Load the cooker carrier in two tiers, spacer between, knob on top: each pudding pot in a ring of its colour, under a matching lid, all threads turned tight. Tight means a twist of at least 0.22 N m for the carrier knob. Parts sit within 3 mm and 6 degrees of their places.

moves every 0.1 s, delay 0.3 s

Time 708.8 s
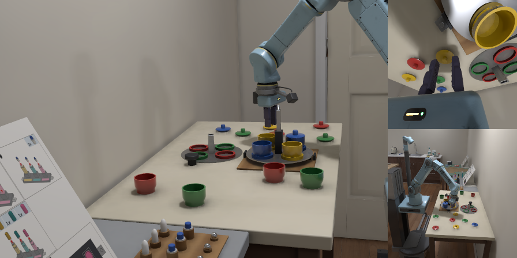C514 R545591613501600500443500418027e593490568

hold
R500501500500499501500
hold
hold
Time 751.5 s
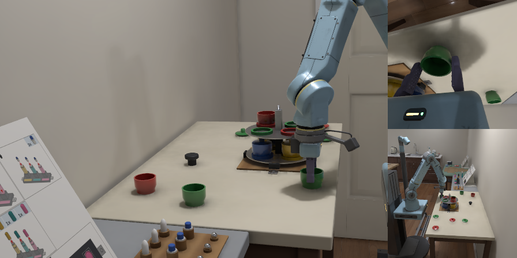C514 R558601518500600500471500404062e597483545

R500500499500500500460
R500500499500500500490
R500500500500500500490
R500500500500500500490
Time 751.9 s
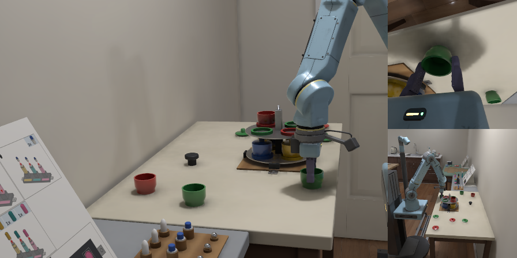C514 R558601518500600500471500404052e597483545

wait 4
R500493502
R500484506
R500475515
R500471525
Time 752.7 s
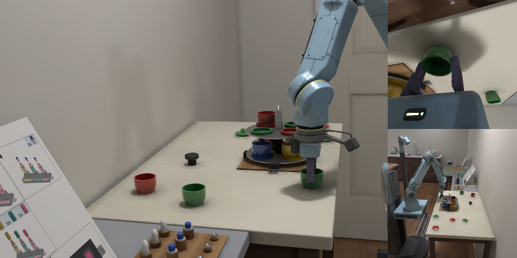C514 R558601518500600500471500404052e598482545

R501467534
R501466539
R501467541
R501469542
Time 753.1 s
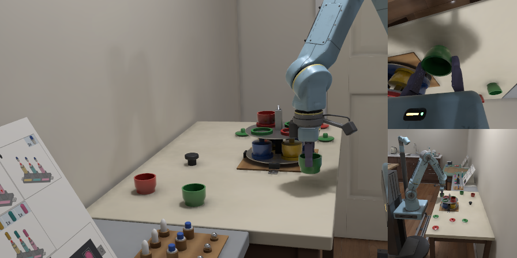C514 R558590526500600500471500404052e610476551

R501470542
R501470543
R500472544
R500476546
